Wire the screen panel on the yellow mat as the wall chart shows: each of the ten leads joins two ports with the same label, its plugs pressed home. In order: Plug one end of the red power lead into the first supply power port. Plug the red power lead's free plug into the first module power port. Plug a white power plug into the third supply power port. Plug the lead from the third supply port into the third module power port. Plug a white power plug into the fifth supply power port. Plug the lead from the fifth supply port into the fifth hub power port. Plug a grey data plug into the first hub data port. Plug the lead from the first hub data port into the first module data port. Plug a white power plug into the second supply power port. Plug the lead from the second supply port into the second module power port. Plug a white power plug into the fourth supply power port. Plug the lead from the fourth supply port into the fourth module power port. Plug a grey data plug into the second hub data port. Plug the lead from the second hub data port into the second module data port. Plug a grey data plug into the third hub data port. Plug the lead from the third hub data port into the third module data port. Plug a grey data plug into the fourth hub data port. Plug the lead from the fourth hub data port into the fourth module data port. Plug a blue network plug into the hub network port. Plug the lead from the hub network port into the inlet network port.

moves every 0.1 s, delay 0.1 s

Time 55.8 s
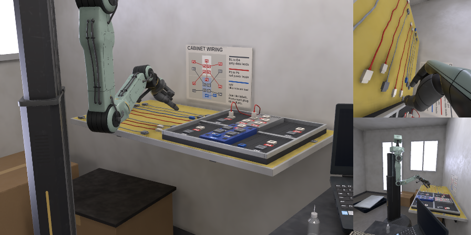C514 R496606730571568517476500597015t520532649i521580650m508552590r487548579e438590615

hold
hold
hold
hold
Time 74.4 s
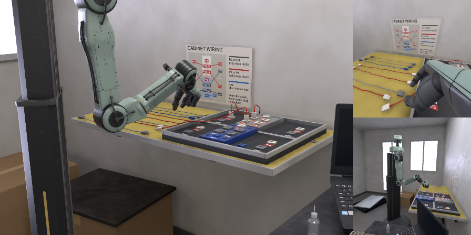C514 R502602711457582536564499577015t519532648i520581650m508552590r486548580e444590620

R487516505499492501500
R493515503499496501500
R497510501
R499505500
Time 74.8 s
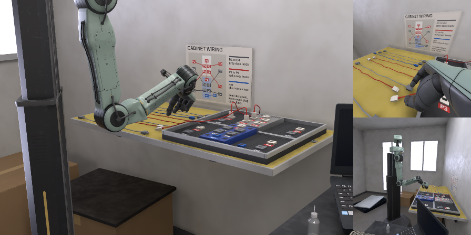C514 R496608712452583529552501585015t519532648i520581650m508552590r486548580e444589621

hold
hold
hold
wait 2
R496503503500498500500t500502500i500498500
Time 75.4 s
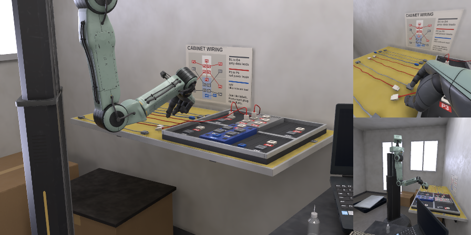C514 R495610712452583528551501586015t519532648i520581650m508552590r486548580e444590620

R492507506500495499500t501507499i501494499m500500499r500500499
R489511509500491498500t500500501i500499500m499500500r501500500
R486513511500488498500t500502500i500497500m499500500r501500500
R483516512499485498500t501511497i502489497m500500497r500500498
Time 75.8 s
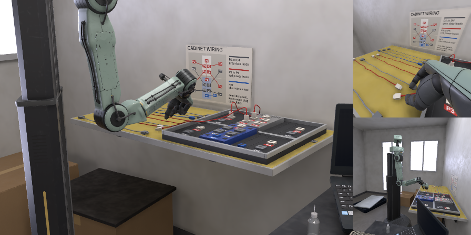C514 R493612714451583526547500588010t520536648i521577649m508552589r486548579e444589621

R482518513499483498500t500499500i500501500m501500500r499500500
R485519512499484498500i499504501
R489519509500487498500m500500502
R493516504500493499500
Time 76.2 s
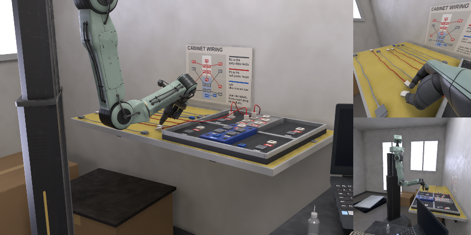C514 R485621719449585511522501598008t520537648i521576649m508552589r486548579e449589626

R497514501
R499511500
R500507500
hold
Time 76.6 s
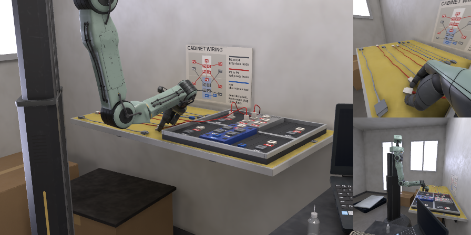C514 R483627720449586507515501599012t520534649i521578650m508552589r486548579e449589627

R500503500t499500500
hold
Rt498500500
Rt498502500i500499500
Rt498505500i500495500
hold
